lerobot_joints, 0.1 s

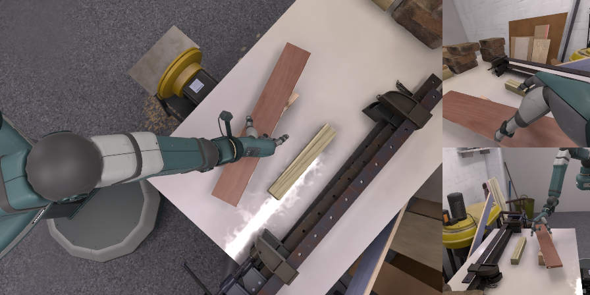R joints -59 63 91 -29 60, 386 615 974, -20 67 -71, 96 27 -2, 68, tips 15 -9 124, 16 103 125, 7 43 74. Torso joints 816. Camera 418 386 1914, -9 11 -99, 74 67 0
{"j1.pos": -59.0, "j2.pos": 63.5, "j3.pos": 90.8, "j4.pos": -28.8, "j5.pos": 59.7, "grip.pos": 70, "thumb_x.pos": 15.5, "thumb_y.pos": -9.4, "thumb_z.pos": 123.9, "index_x.pos": 15.6, "index_y.pos": 102.9, "index_z.pos": 124.6, "middle_x.pos": 6.6, "middle_y.pos": 43.3, "middle_z.pos": 74.3, "t1.pos": 815.6}

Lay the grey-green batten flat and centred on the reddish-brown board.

{"j1.pos": -55.8, "j2.pos": 65.0, "j3.pos": 82.8, "j4.pos": -18.5, "j5.pos": 61.7, "grip.pos": 70, "thumb_x.pos": 16.0, "thumb_y.pos": -10.1, "thumb_z.pos": 123.6, "index_x.pos": 15.7, "index_y.pos": 103.2, "index_z.pos": 124.6, "middle_x.pos": 6.6, "middle_y.pos": 43.4, "middle_z.pos": 74.5, "t1.pos": 815.5}
